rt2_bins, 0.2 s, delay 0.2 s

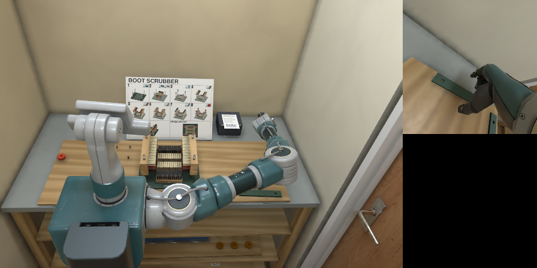R 517 -618 70, 0 1 -100, -1 -100 -1, 57, tips 15 -1 124, 15 97 126, 6 44 74, -10 40 66, -21 39 59. Base. Camera -424 -153 996, 76 -9 -64, -6 -100 7

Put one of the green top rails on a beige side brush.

0 128 128 128 128 128 128 169 129 133 123 128 121 118 128 128 128 128 128 128 128 128 128 128 128 128
